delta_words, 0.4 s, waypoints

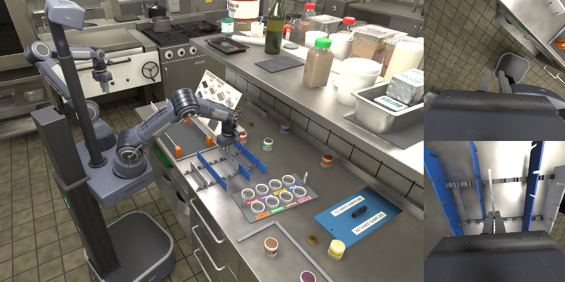R 77 909 1143, 0 100 0, -86 0 -51, 4. L -635 758 1557, 0 100 0, 88 0 -47, 18. Base. Camera 1009, 0 59 81, 100 0 0

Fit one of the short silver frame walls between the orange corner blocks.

R left 40 up 35 away 33 ccw 19 close 3 L right 0 B500500500
